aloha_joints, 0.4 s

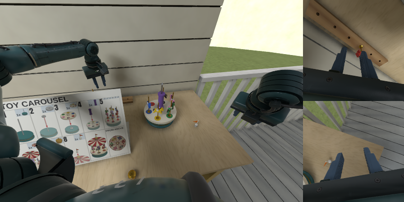R joints 108 46 -103 121 -110 90 101, 475 -211 203, 47 -24 -85, -45 -89 0, 46. L joints 118 64 -122 78 94 -83 69, 507 492 179, 9 14 -99, -84 54 0, 30. Torso joints 383. Base. Head 20 40. Camera 109 29 500, 72 26 -64, 34 -94 0
[2.062, 1.110, -2.135, 1.369, 1.641, -1.441, 1.208, 0.28, 1.889, 0.810, -1.791, 2.110, -1.928, 1.575, 1.764, 0.41, 0.383, 0.000, 0.000, 0.000, 0.350, 0.697]

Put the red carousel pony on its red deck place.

[1.995, 1.150, -2.096, 1.117, 1.673, -1.389, 0.698, 0.28, 1.888, 0.810, -1.792, 2.110, -1.929, 1.574, 1.765, 0.41, 0.383, 0.000, 0.000, 0.000, 0.349, 0.697]
